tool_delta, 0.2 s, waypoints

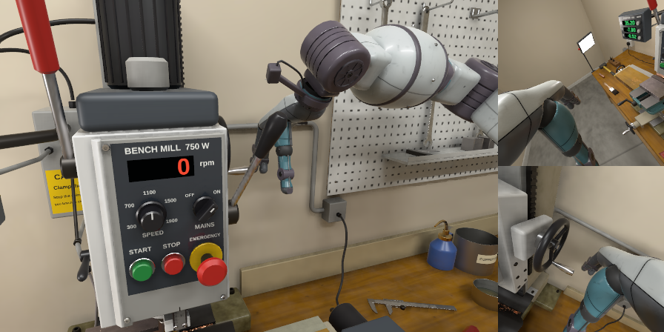R 45 183 594, -12 99 -5, -35 0 94, 119, tips 21 -14 152, 30 130 154, 6 130 155. L 136 40 -13, 0 100 0, 94 0 35, 119, tips 21 13 152, 30 -130 154, 6 -130 154. Camera 599, 0 27 96, 100 0 0

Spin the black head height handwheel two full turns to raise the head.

R511508521t500500500i500500500 L500500500
